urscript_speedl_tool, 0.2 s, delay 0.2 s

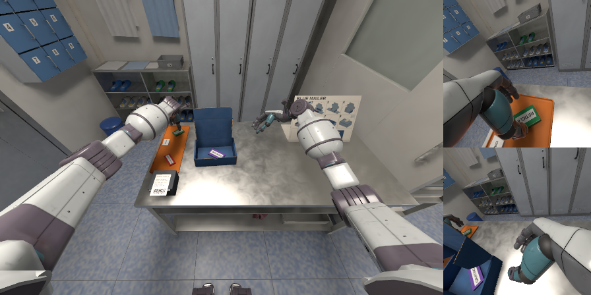R 209 570 674, -69 68 -25, -9 26 96, 46, tips 21 24 153, 30 91 155, 6 91 154. L -317 658 807, 6 100 5, 65 0 -76, 64, tips 21 -16 153, 30 -100 154, 6 -100 155. Base. Head 0 48. Camera 1533, 0 74 67, 100 0 0

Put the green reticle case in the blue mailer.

speedl(in_tool([0.000, 0.000, 0.000, 0.00, 0.00, 0.00]), a=5) # right
rq_move(155) # right
set_thumb([0.000, 0.000, 0.000]) # right
set_index([0.000, 0.000, 0.000]) # right
set_middle([0.000, 0.000, 0.000]) # right
speedl(in_tool([-0.014, -0.002, 0.107, 0.00, 0.00, -0.07]), a=5) # left
rq_move(110) # left
set_thumb([0.000, 0.000, 0.000]) # left
set_index([0.000, 0.000, 0.000]) # left
set_middle([0.000, 0.000, 0.000]) # left
set_base([0.000, 0.000, 0.00])
set_head([0.00, 0.00])
